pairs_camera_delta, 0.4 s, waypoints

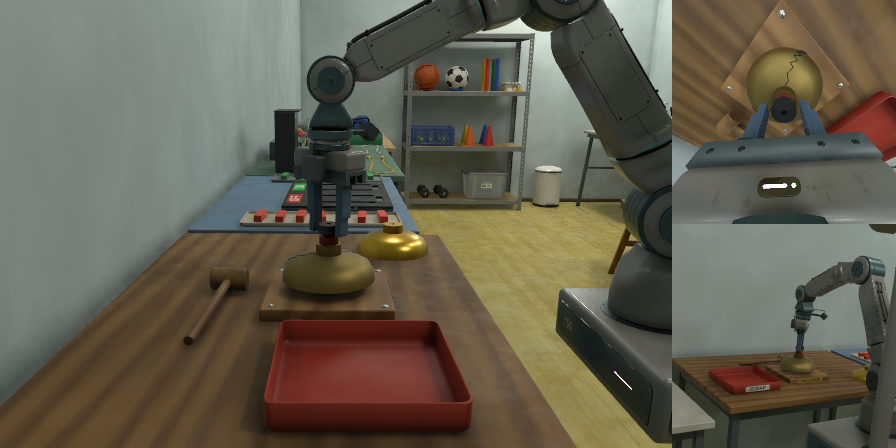R -12 3 922, -2 97 23, 74 17 -65, 45. Camera 338, 0 -97 -23

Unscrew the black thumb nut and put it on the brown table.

position x=+0 y=-1 z=+0 rotation rx=-0.8 ry=+49.0 rz=+11.9
